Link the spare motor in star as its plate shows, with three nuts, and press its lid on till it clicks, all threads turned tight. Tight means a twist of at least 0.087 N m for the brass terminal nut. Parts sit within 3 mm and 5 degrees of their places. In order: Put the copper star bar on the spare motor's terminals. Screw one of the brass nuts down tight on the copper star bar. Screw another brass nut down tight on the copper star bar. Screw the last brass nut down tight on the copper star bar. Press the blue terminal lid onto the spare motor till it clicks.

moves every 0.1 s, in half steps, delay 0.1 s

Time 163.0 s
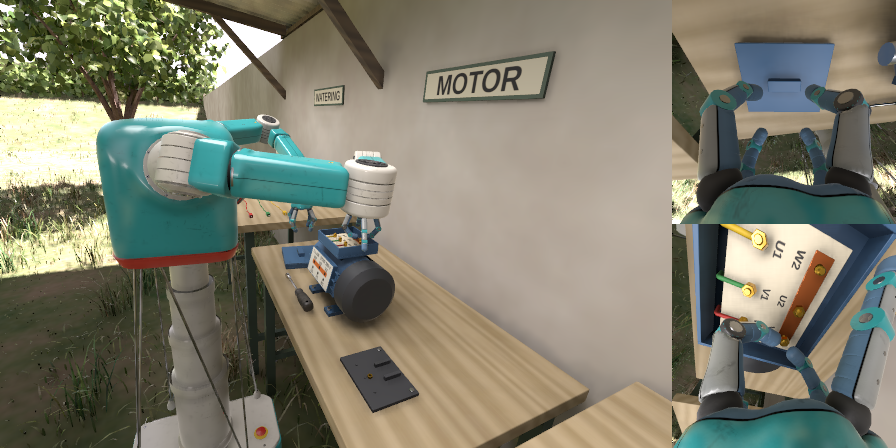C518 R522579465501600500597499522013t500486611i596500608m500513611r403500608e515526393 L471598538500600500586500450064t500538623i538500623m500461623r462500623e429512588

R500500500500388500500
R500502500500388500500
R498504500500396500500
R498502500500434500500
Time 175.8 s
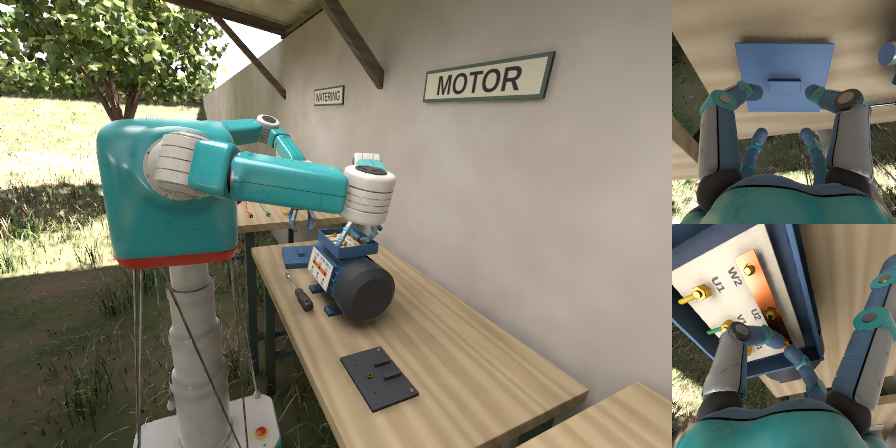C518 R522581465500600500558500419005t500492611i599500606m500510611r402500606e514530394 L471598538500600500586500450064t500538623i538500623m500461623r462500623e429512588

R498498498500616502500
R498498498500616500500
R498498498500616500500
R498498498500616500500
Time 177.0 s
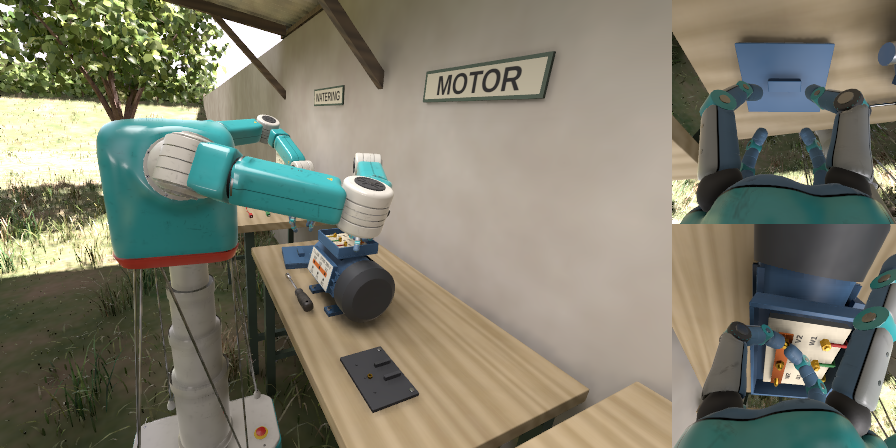C518 R522581465500600500408500540004t500491611i599500606m500510612r402500606e513537394 L471598538500600500586500450064t500538623i538500623m500461623r462500623e429512588

R498498500500562500500
R498498500500540500500
R498498500500520500500
hold
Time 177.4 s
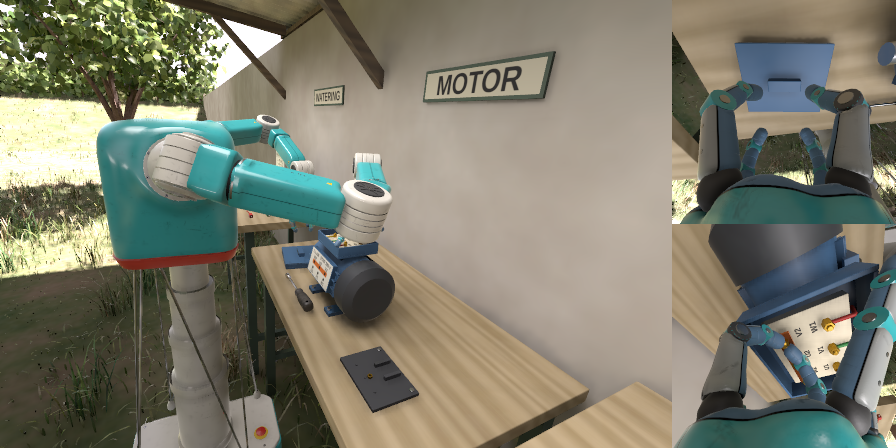C518 R522581465500600500432500573004t500491611i599500606m500510612r402500606e513538394 L471598538500600500586500450064t500538623i538500623m500461623r462500623e429512588

hold
R498496500500500500500t500514488i501500499m500479481
R498496500500498500500t500505497i500500499m500492495
R498494500500484500500t500499500m500501500
R498490500500464500500t500498500m500502500
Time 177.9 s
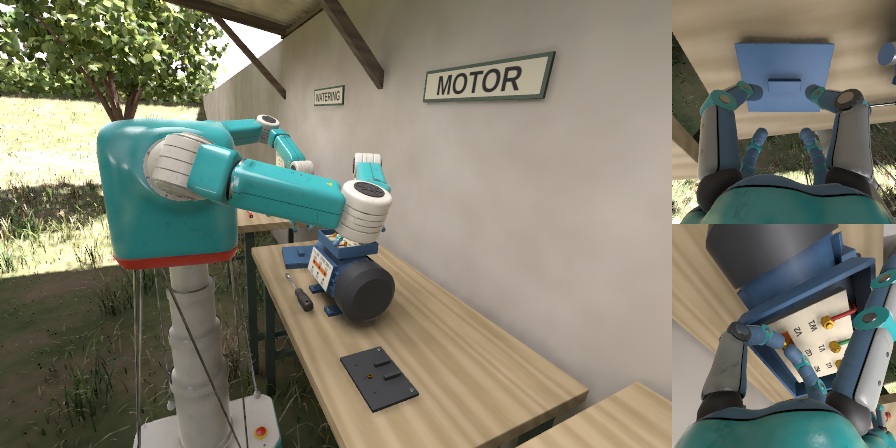C518 R522581465500600500431500573005t500491612i598500607m500509612r402500606e513538394 L471598538500600500586500450064t500538623i538500623m500461623r462500623e429512588

R498492500500430500500t500496500i501500499m500504500
R498494500500402498500t500496500m500505500
R498496498500390498500i502500498m500503500r501500501
R498496498500388500500i501500499
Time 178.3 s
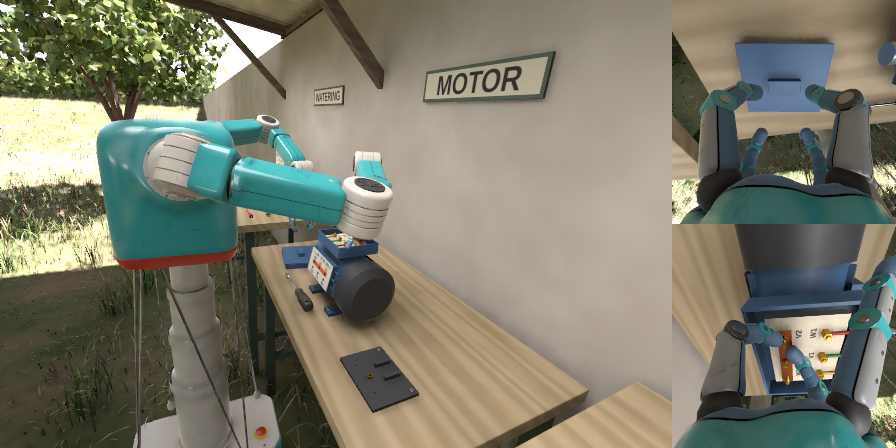C518 R522580465500600500401500513013t500487612i596500609m500513611r402500607e514535394 L471598538500600500586500450064t500538623i538500623m500461623r462500623e429512588

R498498500500388500500r501500502
R498498500500388500500
R498496500500388500500
R498496500502388500500
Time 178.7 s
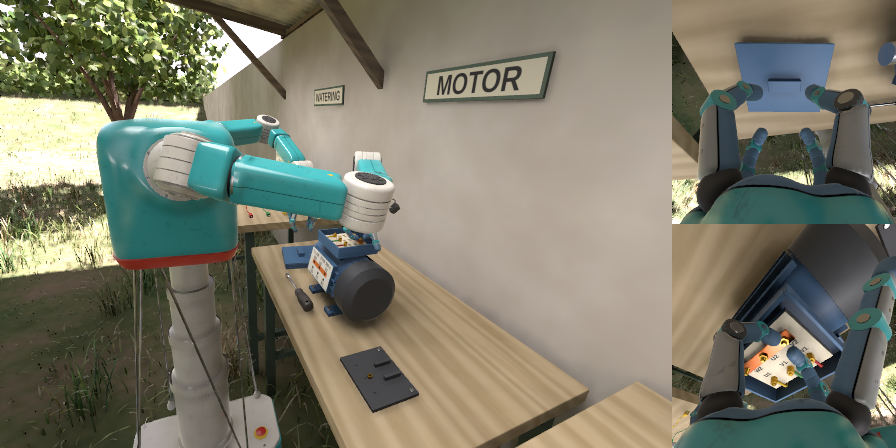C518 R522580465500600499418499442013t500487611i596500609m500514611r403500608e514532394 L471598538500600500586500450064t500538623i538500623m500461623r462500623e429512588

R498496500502388500500
R498498498500388498500
R498498498500388498500
R498496500500388500500
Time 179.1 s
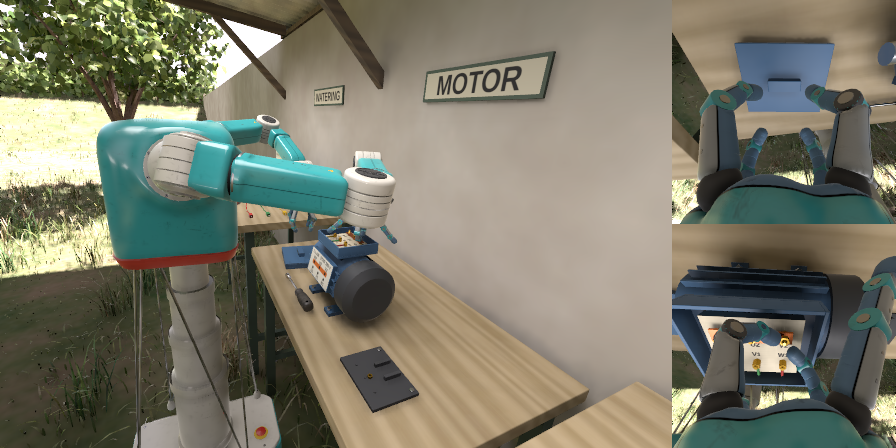C518 R522580465500600500489500401013t500487611i596500609m500514611r405500610e514530394 L471598538500600500586500450064t500538623i538500623m500461623r462500623e429512588

R498496500500388500500
R498498500500388500500
R498498500500386500500
R500496500500388500500
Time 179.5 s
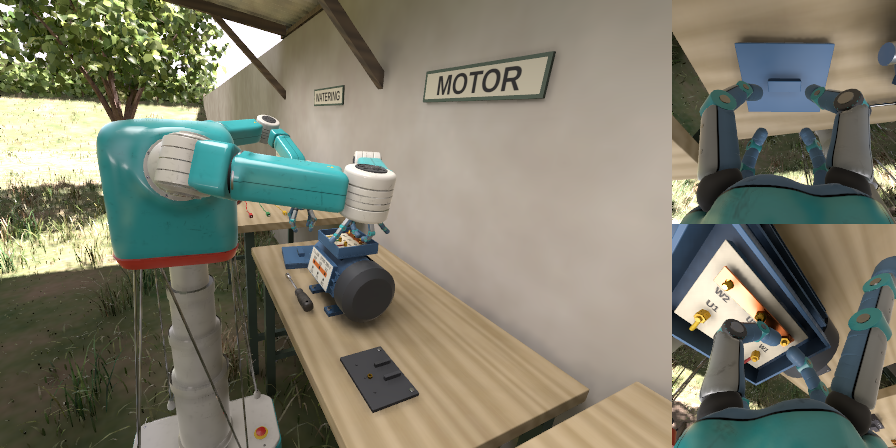C518 R522580465500600499575500434013t500487611i596500609m500514611r405500610e514529394 L471598538500600500586500450064t500538623i538500623m500461623r462500623e429512588

R498496500502388500500
R498498498502388500500
R498498498500388498500
R498498500500388498500
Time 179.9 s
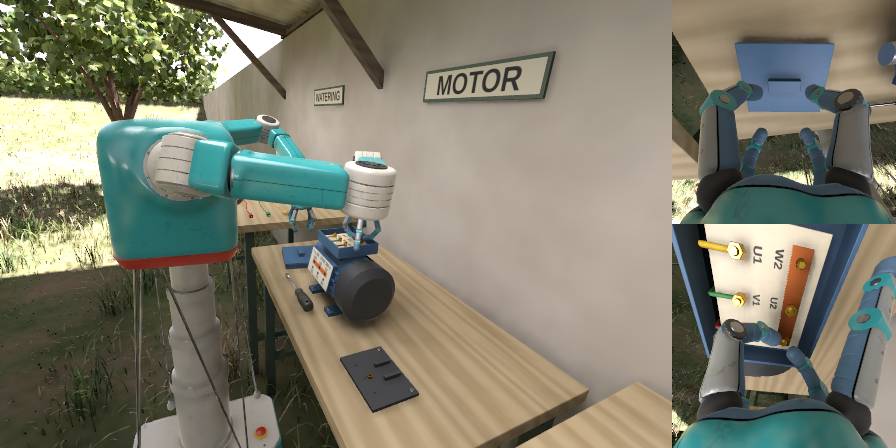C518 R522580465500600500600500501013t500487611i596500609m500514611r405500610e515527393 L471598538500600500586500450064t500538623i538500623m500461623r462500623e429512588

R498498500500388500500
R498500500500388500500
R500502500500386500500
R498504500500394500500
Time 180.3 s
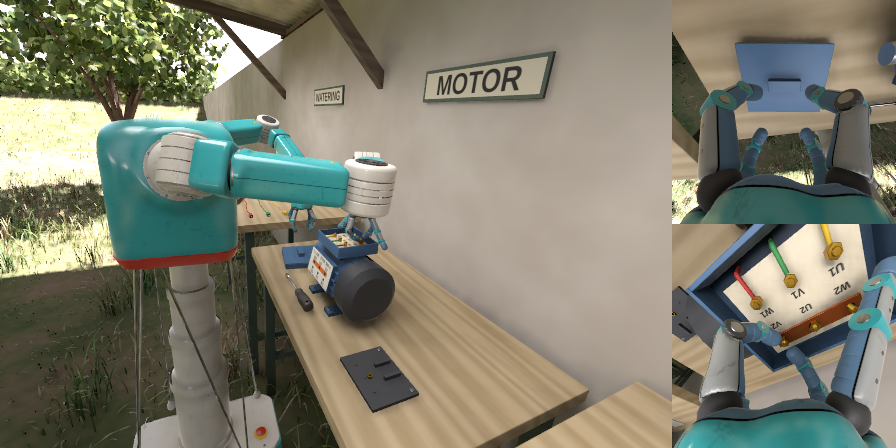C518 R522580465500600500557500582013t500487611i596500609m500514611r405500610e515526393 L471598538500600500586500450064t500538623i538500623m500461623r462500623e429512588

R498502500500436500500
R498498498500478500500
hold
hold
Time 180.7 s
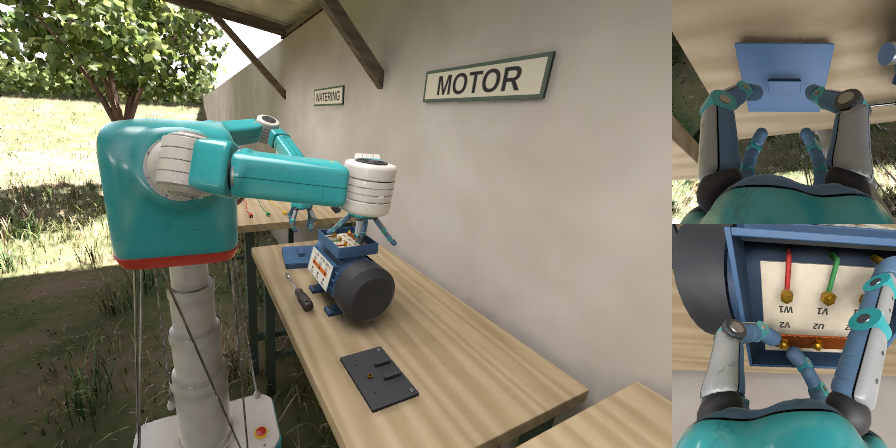C518 R522581465500600500531500595013t500487611i596500609m500514611r405500610e515526393 L471598538500600500586500450064t500538623i538500623m500461623r462500623e429512588

Rt500505500i501500499m500495500
hold
Rt500505500m500494500
Rt500503499i501500499m500499499
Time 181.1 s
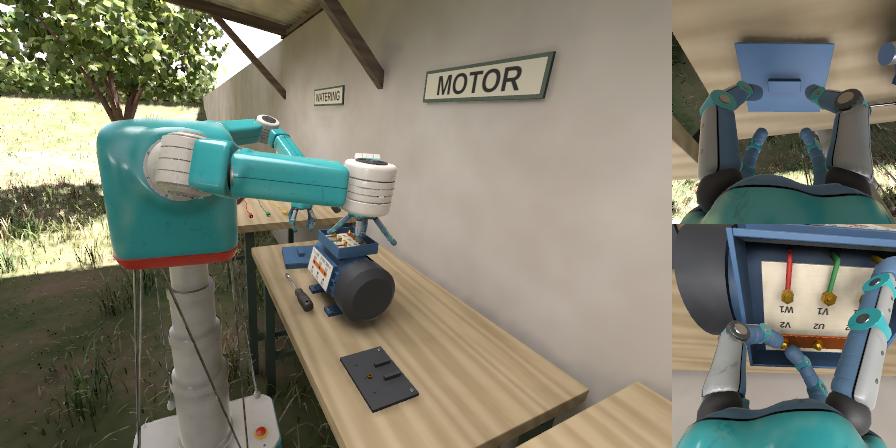C518 R522581465500600500531500595006t500491612i595500609m500510612r405500610e515526393 L471598538500600500586500450064t500538623i538500623m500461623r462500623e429512588

R498498500t500507494i499500500m500489491r500500499
Rt500513488i497500502m500480481r502500502
Rt500514487i496500504m500478479r505500504
Rt500515487i496500503m500477479r505500504
Rt500515486i497500502m500476478r505500504
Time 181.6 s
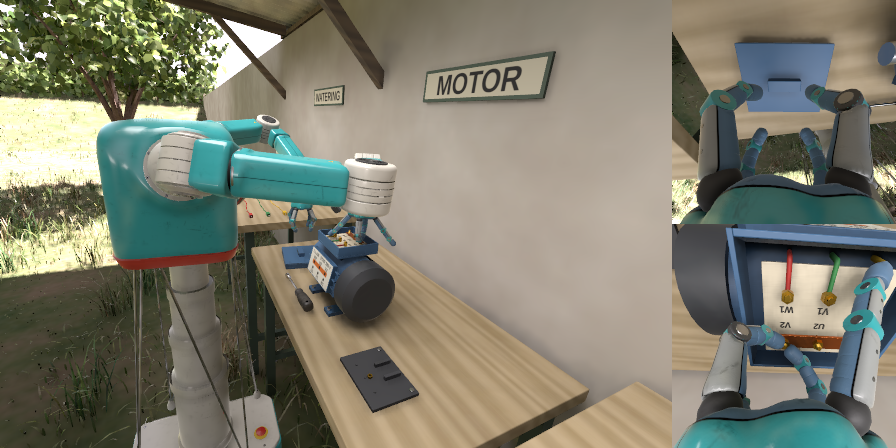C518 R522581465500600500531500595005t500492611i588500615m500510611r412500615e515526393 L471598538500600500586500450064t500538623i538500623m500461623r462500623e429512588

Rt500516485i497500502m500476477r505500503
Ri495500503m500475476
Ri506500494r494500495
Ri510500492r489500491
Ri512500490r489500490
Rr493500493
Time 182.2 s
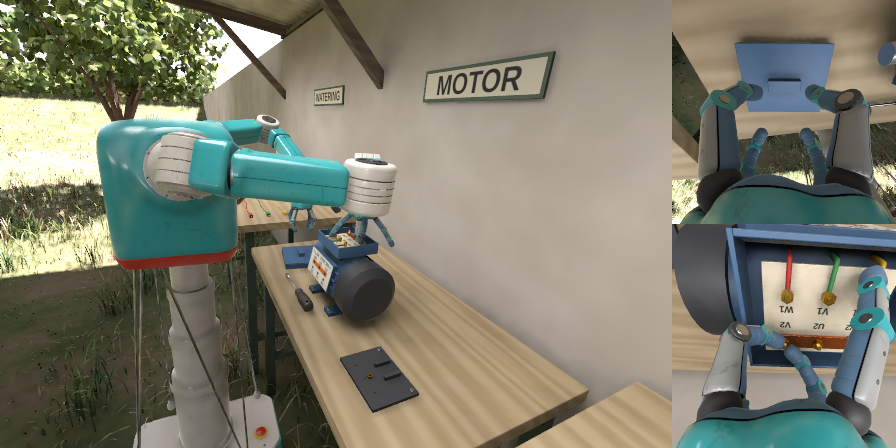C518 R522581465500600500531500595005t500492611i593500611m500510611r407500611e515526393 L471598538500600500586500450064t500538623i538500623m500461623r462500623e429512588

hold
hold
hold
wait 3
R498498500500548500500
